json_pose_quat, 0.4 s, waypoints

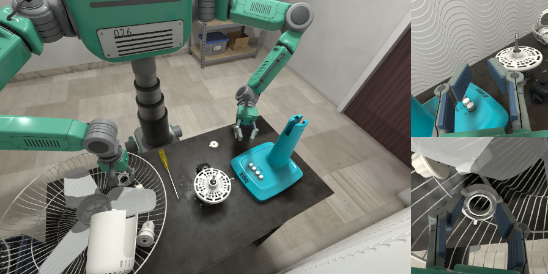R 423 -226 30, 1 1 -100, -40 -91 -1, 43. L 532 189 153, 80 -59 -6, -60 -80 0, 25. Base. Camera 839 -173 649, -56 36 -75, 48 88 6
{"right": {"position": [0.423, -0.226, 0.030], "rotation": [0.006, -0.978, 0.206, -0.001], "gripper": 0.043}, "left": {"position": [0.532, 0.189, 0.153], "rotation": [0.216, 0.690, -0.227, 0.653], "gripper": 0.025}, "base": [0.000, 0.000, 0.000]}

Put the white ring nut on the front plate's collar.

{"right": {"position": [0.422, -0.226, 0.044], "rotation": [0.005, -0.979, 0.206, 0.000], "gripper": 0.033}}
